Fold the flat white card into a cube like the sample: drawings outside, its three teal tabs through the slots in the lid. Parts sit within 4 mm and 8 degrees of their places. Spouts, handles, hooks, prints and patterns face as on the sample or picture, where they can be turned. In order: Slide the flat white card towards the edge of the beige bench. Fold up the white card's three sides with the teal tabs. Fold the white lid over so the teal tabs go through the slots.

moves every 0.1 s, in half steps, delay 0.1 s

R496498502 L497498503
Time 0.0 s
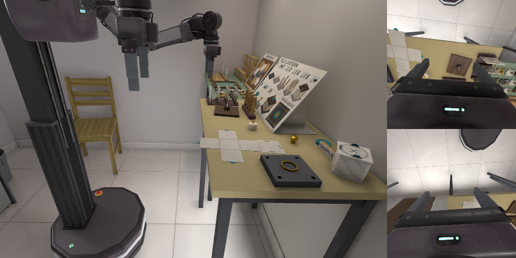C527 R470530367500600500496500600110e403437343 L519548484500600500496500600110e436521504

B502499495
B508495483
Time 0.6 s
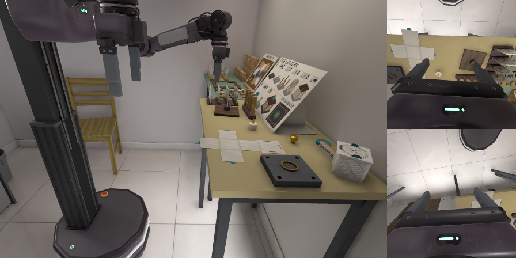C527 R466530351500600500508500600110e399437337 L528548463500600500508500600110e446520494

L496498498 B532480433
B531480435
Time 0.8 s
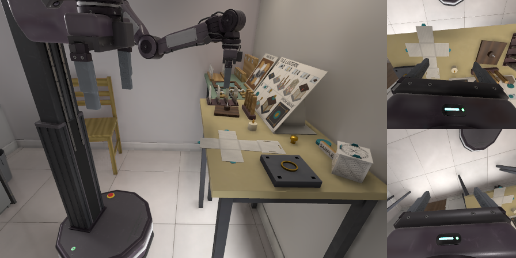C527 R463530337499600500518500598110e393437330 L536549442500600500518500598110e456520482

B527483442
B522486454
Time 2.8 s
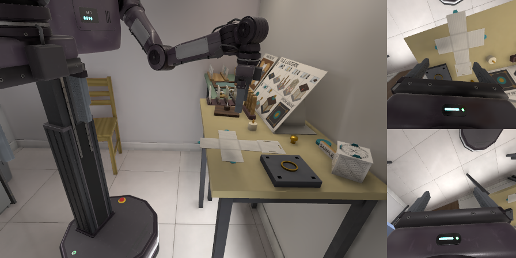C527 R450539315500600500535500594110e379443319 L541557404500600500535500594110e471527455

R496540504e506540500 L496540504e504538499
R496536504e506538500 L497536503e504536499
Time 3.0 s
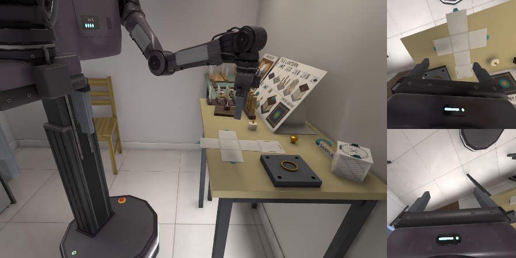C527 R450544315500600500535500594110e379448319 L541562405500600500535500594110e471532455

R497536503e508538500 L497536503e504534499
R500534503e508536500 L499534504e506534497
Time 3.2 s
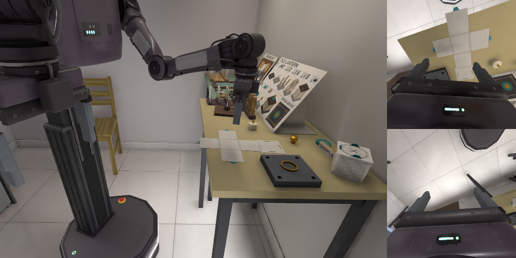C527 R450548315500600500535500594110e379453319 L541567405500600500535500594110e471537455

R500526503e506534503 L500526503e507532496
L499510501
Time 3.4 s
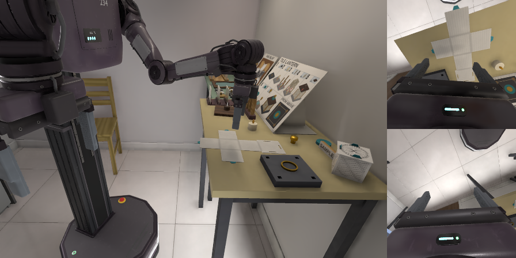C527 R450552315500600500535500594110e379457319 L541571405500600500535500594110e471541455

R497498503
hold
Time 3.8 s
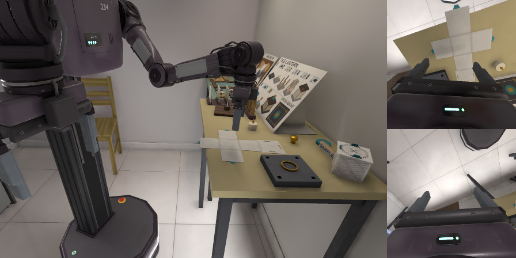C527 R450553315500600500535500594110e379459319 L540571405500600500535500594110e471543455

R499498501500500500494 L500500503500500500475
hold
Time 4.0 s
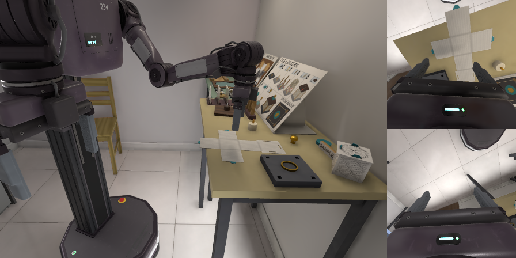C527 R450553315500600500535500594110e379459319 L541571405500600500535500594110e471543455

L497498503
hold
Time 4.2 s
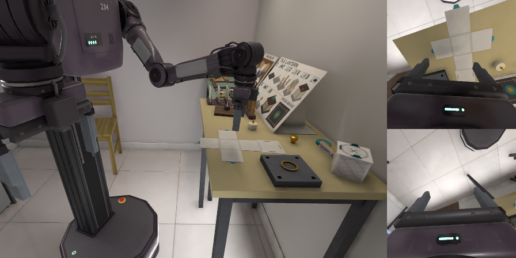C527 R450553315500600500535500594110e379459319 L541571405500600501535499594110e471543455

hold
hold
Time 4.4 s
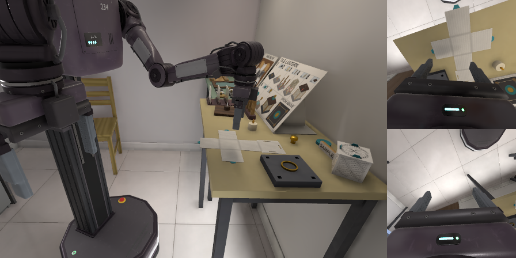C527 R450553315500600500535500594104e379459319 L541571405500600501535499594086e471543455

R499498504499498499500 L500500506500502497500
R503500506496488490500 L506506514501506487500
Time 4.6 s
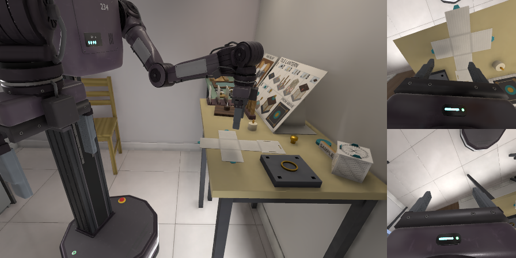C527 R450553315500600500535500594104e379459319 L541571405500600501535499594085e471543455

R507502510494476480500 L511512525500516475500
R513504516491464472500e445542493 L509516528503542460500
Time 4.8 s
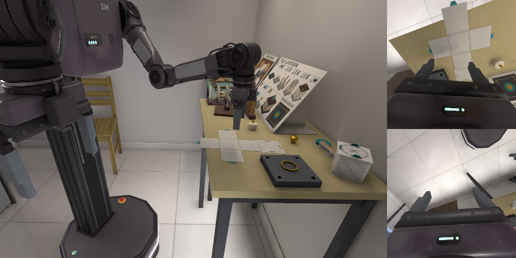C527 R451553315505600499529500596104e377461319 L542572406507600501538496592085e470545456

R518508521486454466500e442526504 L503516528507566450500
R521512527483448463500e448506516 L501516527514570449500
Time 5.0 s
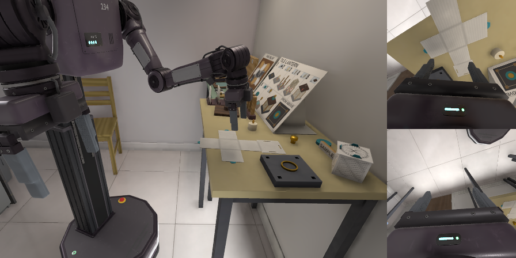C527 R453554317517598497514501599104e370465318 L543574409524597500554487583085e468550462

R523514531482448465500e455496520 L506514525518564450500
R526520534479450468500e468494516 L510512521527560453500
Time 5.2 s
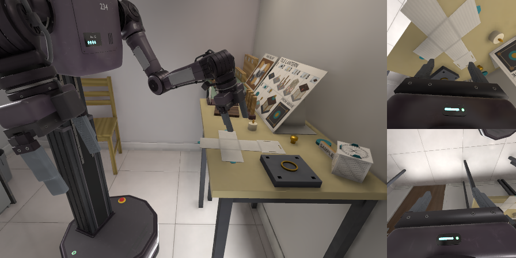C527 R455555319531595495494507600104e364466320 L543575412542591497569470565085e466556473

R527526538476450468500e480494511 L510510516532560456500
R528530540474450469500 L509506511537558460500
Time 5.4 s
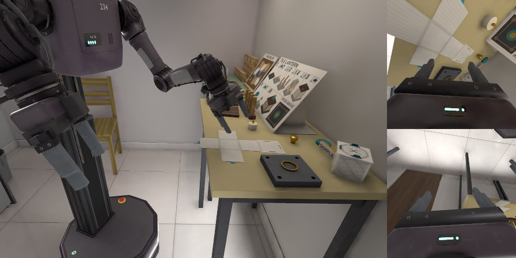C527 R458558323544590494477517596104e360465322 L544577414557582495575451544085e470556486

R526532542472450469500 L504504510542556463500
R527534547469450469500 L504500507548556466500
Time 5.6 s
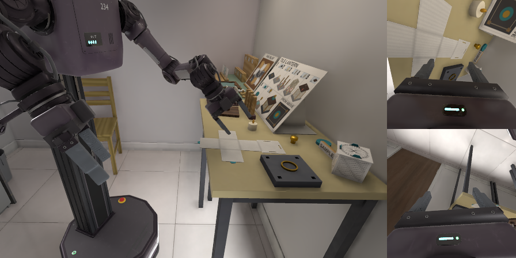C527 R462561327555584495462530587104e359465323 L545578414567574493573435519085e478549498

R528536551467452470500 L504500507552554470500
R528538554466454472500 L503502506555552476500
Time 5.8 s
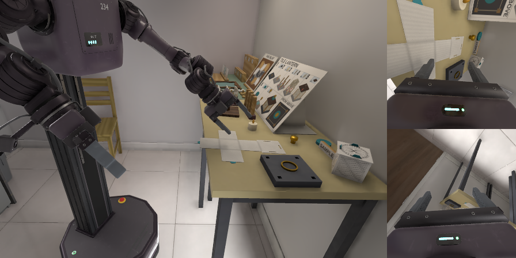C527 R465565332565576496451545575104e359466322 L545578415575566492565425490085e486539505

R528540556463456472500 L503502506559550480500
R528542559462458473500 L500500503562548483500
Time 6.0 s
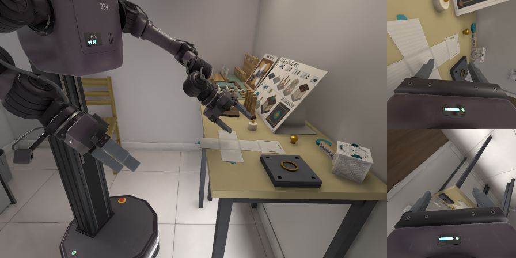C527 R468570338573569499445559559104e361472319 L546578415579561490554425462085e492530506

R530542561460460475500 L501500501564548487500
R530540561457464475500 L500500500564548493500
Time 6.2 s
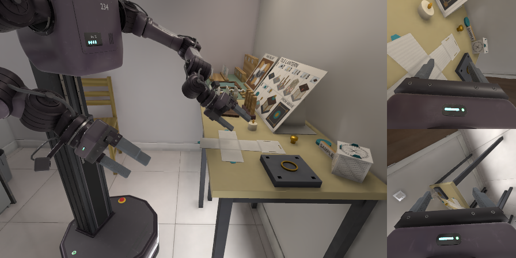C527 R472575344579561501444572540104e363481316 L546578415581558490540434436085e496524505

R530542564455466475500 L499500501565546497500
R531544568452466475500 L496502501565548503500
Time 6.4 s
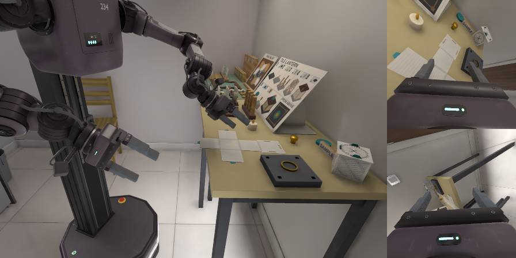C527 R475579351584554503447582521104e365494314 L546578415580559490524452416085e498519503

R533544572452468475500 L496502504564548507500
R536544575449470475500 L496502507562550511500
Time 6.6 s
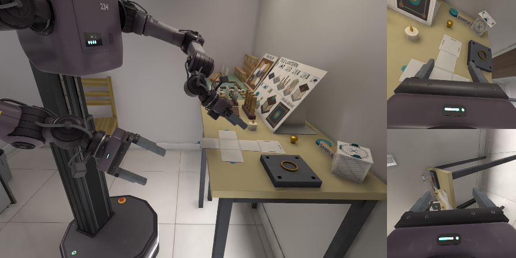C527 R479585358589546505454589499104e367507315 L546579415578562491508475403085e499517500

R536546578446472475500 L494504509559552514500
R534544579443474475500 L493506510557554520500
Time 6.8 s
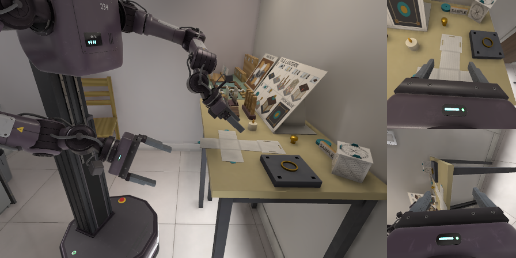C527 R483590366592539506464590477104e368521319 L546579416573568491489499401085e500514498

R536542580442476476500 L492508514554554522500
R536540580441480478500 L490510516550556527500
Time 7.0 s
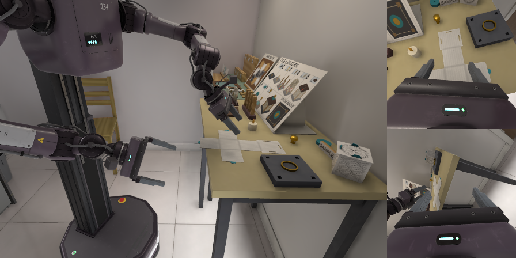C527 R487595375595531508475586455104e371533325 L545580417566575492468518407085e502510496

R537540582439484479500 L489510517547560530500
R537536582441488480500 L487510521541562532500
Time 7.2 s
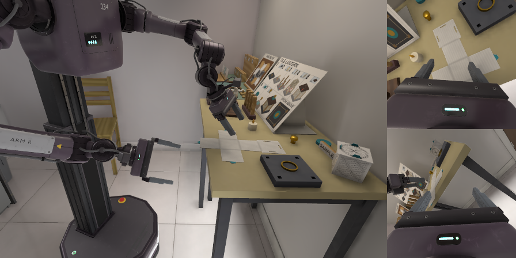C527 R491600383596525508486575435104e375543331 L544581418556583494447530421085e502506496

R537534582439490482500 L487512524535562535500
R537530582438492483500 L485514527530564538500
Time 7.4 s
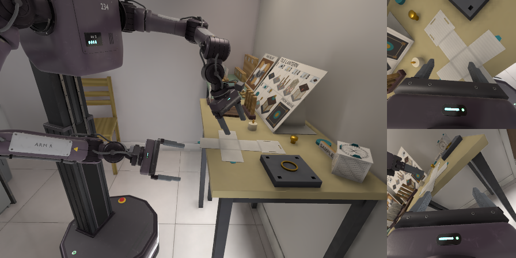C527 R495604392598520507494559420104e381551339 L543583421543590495426533441085e503503495

R536526580438494483500e565544573 L482514527526566540500e504470484
R533520575441496486500e570534569 L482514530520562540500e504466479
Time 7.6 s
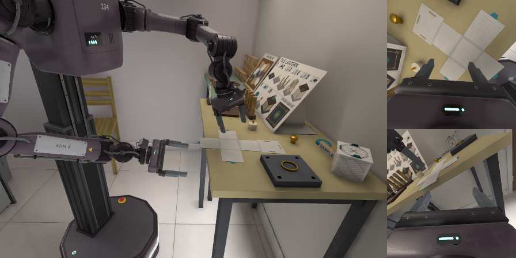C527 R500607401599515506499539408104e386558348 L541585424529596496410526464085e503501495

R530516566446498489500 L485512527513556538500e503472475
R521510549459500493500 L485510521507542530500e503476475
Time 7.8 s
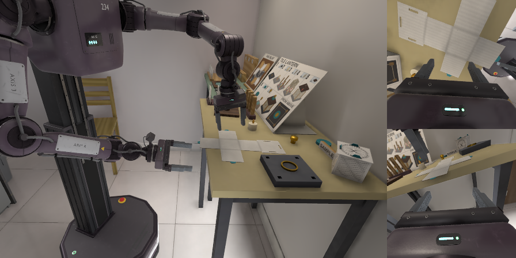C527 R504609409599511504502517402104e394562356 L540586427513599498402513487085e504497494

R513504532473500496500 L489504514503528520500e503478477
R504502516487500499500 L493500507501514510500
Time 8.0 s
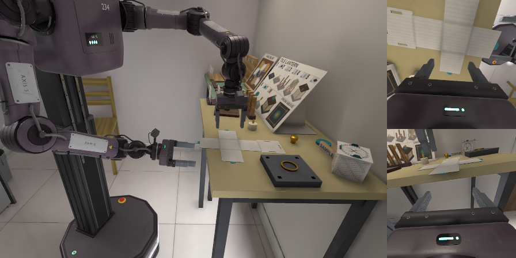C527 R506610414600509502502503400104e398564362 L539587429503600499400503502085e504494492

hold
hold
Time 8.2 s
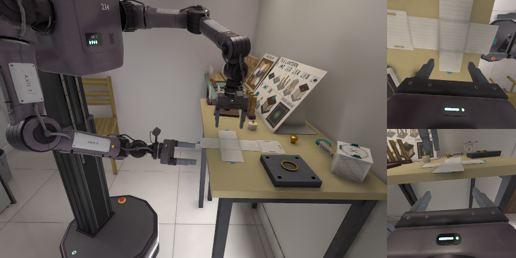C527 R506611416600508502502500400104e400564365 L539587430500600499400500506085e504493490

R499498499500500500500 L497498500500500500500
hold
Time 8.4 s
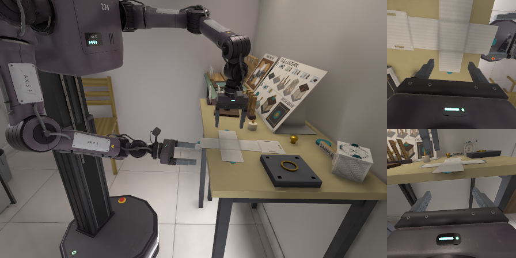C527 R506611415600508502502500400104e400564365 L538587429500600499400500506085e504493490

hold
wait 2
R496498499 L494498500
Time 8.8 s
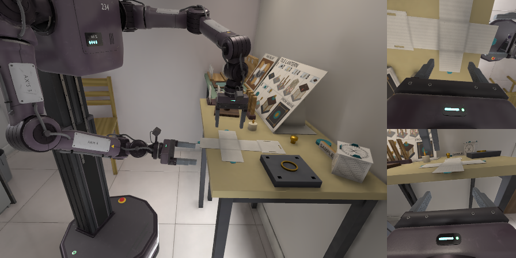C527 R507611415600508502502500400104e400564365 L539587430500600499400500506085e504493490

hold
hold
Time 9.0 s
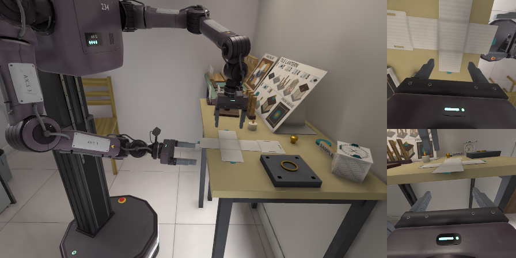C527 R506611415600508502502500400104e400564365 L538587430500600499400500506085e504493490

hold
L499524499
L499548496501500501500
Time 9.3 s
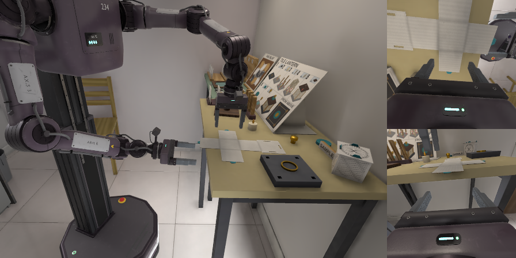C527 R506611415600508502502500400104e400564365 L538587430500600499400500506085e504493490

R500500500 L499550496
R501500499 L499536499
